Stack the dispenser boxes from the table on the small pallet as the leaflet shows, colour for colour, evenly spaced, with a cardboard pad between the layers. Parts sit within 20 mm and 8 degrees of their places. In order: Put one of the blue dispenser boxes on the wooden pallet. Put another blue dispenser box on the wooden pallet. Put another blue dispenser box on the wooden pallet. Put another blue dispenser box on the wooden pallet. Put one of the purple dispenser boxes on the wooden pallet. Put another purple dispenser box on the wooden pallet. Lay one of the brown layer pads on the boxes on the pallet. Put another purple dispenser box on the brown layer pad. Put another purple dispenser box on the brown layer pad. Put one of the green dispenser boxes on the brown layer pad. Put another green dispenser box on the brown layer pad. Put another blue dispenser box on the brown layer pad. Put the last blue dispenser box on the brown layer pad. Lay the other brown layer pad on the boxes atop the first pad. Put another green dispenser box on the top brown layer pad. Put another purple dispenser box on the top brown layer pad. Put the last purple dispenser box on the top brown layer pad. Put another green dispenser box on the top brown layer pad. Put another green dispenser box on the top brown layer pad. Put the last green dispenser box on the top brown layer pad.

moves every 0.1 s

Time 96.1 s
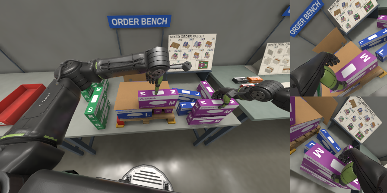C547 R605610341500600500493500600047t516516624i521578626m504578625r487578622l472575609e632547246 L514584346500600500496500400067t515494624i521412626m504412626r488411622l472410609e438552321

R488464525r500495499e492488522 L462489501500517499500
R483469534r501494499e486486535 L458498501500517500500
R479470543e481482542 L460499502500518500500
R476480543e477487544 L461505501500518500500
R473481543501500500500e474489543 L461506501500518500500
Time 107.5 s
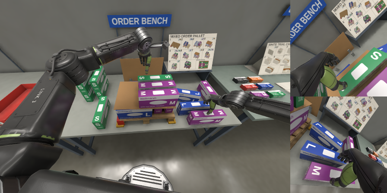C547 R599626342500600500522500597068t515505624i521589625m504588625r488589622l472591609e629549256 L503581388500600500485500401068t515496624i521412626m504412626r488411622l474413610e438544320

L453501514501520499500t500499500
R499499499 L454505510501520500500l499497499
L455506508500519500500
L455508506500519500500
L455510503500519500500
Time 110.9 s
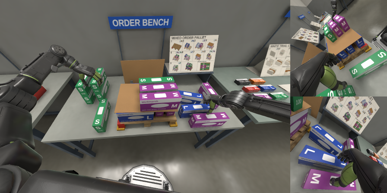C547 R599626343500600500522500597068t515505624i521589625m504588625r488589622l472591609e629549259 L417600371500600501400500493068t515495624i521412625m504412626r488411622l473412610e392561301

B549523501
B552524501
L501499499 B552524500
B549523500
B544520500
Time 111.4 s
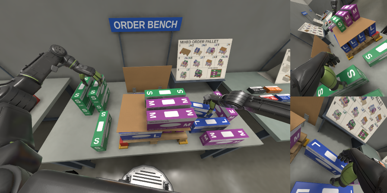C547 R599626342500600499522501597068t515505624i521589625m504588625r488589622l472591609e630549255 L418601370500600500400500493068t515495624i521412625m504412626r488411622l473412610e393561298

B536517500
B526512500
B514506500
hold
hold
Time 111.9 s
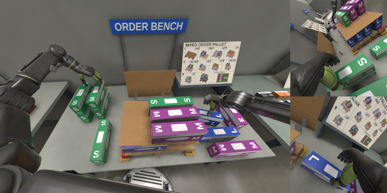C547 R600626341500600499522501597068t515505624i521589625m504588625r488589622l472591609e630549254 L418601369501600500400501493068t515495624i521412625m504412626r488411622l473412610e392561296

hold
hold
hold
hold
hold
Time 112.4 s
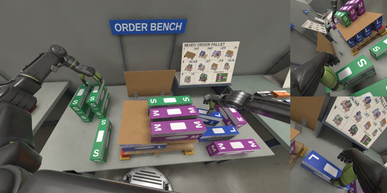C547 R599626342500600499522501597068t515505624i521589625m504588625r488589622l472591609e630549256 L418601371500600500400500493068t515495624i521412625m504412626r488411622l473412610e393561298

hold
hold
hold
L500506502
L500515504
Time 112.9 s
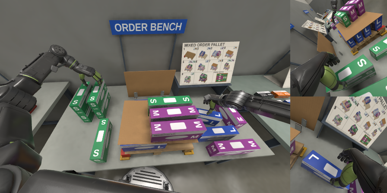C547 R599626342500600500522500597068t515505624i521589625m504588625r488589622l472591609e630549256 L418601371500600501400501493068t515495624i521412625m504412626r488411622l473412610e393561299

L500523503499500501500
L500526501t500494500i500505500m500505500r500505500l499502500
L500522499l499502500
L500516499m500505500r500505500l499501499
L500507499t500495500i500505500m500505500r500505500l499498498
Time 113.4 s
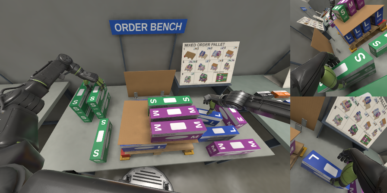C547 R599626342500600500522500597068t515505624i521589625m504588625r488589622l472591609e630549256 L418614372500600499400500493058t515490624i521417625m504417626r488416622l473418611e395566300

Lt500496500i500505500m500505500r500505500
Lt500496500i500505500m500505500r500505500
Lt500496500i499500500m500501500r500505500l500503499
Lt500499500i500501500m500501500r500506500l500509500
Lt501487499i500507499m500504499r500502500
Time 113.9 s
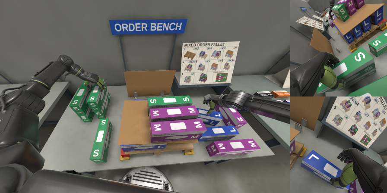C547 R599626342500600500522500597068t515505624i521589625m504588625r488589622l472591609e630549256 L418615372500600499400500493051t515487624i521420626m504420626r488422622l473419609e395566300

L500497498t502474495i500514498m500508498r500503499
L500491498t502465491i499518497m500510497r500505499
L501481499
L504467499501499500500t501466490i499520496m501512497l500504500
L508456497501497500500r501506499
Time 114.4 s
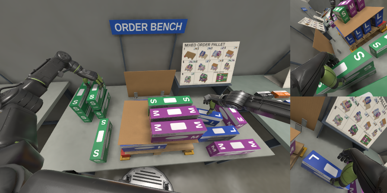C547 R599626342500600499522500597068t515505624i521589625m504588625r488589622l472591609e630549256 L418608372499600500400499492046t516483624i520422625m504422625r487422621l472424609e395564299

L515450495500494499500e494483498
L523449494500491499500i500520496e493482496
L532454493500488500500e493485494
L538459492500485500500
L544465491500483500500
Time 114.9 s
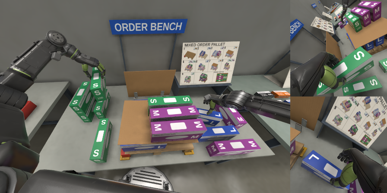C547 R599626342500600500522500597068t515505624i521589625m504588625r488589622l472591609e630549256 L429586370499600500403499477046t517484624i521422625m504423625r488423621l472425609e390556296

L547470490500482499500t499466490l501502500
L549476489500481499500
L549480489500481499500
L548483490500481500500e510489510
L548484490499481500500e513487512
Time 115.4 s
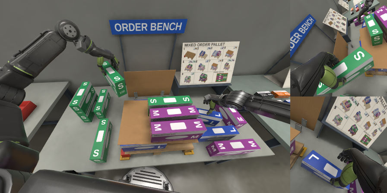C547 R599626342500600500522500597068t515505624i521589625m504588625r488589622l472591609e630549256 L457572365499600500418499443046t517484624i521422625m504423625r488423621l473425609e392552298

L548484490500481499500e517487515
L548485490500481499500t498466490e521488517
L548484490500481499500e526485519
L548485489500481500500
L548485489500481500500
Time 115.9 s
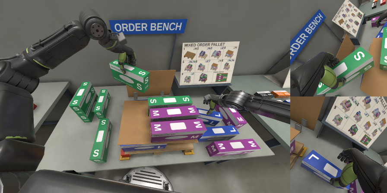C547 R599626342500600500522500597068t515505624i521589625m504588625r488589622l472591609e629549256 L483565360500600500443500418046t516484624i521422625m504423625r488423621l473425609e404544307

L548485490500481500500
L548486490500481499500
L547489490500481499500
L547494490501481500500e553482512
L546500490501481500500t497466490m500511498e554483508
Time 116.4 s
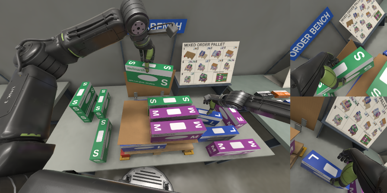C547 R599626342500600500522500597068t515505624i521589625m504588625r488589622l472591609e629549256 L506560355501600499471500404046t516484624i521422625m504423625r488423621l473425609e429534316

L545511490500481500500
L542522491500482500500
L535535493500486500500
L525543494500489499500
L514545496500493499500
